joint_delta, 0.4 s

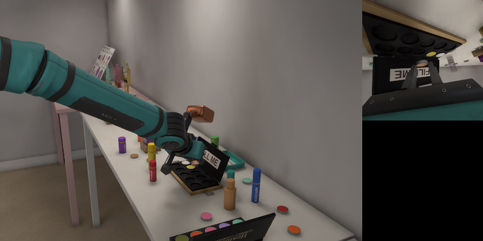R joints 4 1 120 53 21 -67, 769 22 59, 70 25 -67, -33 94 0, 29. Camera 79 -654 492, 65 70 -30, 73 -68 0

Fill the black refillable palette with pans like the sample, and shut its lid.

R502505506522496476497
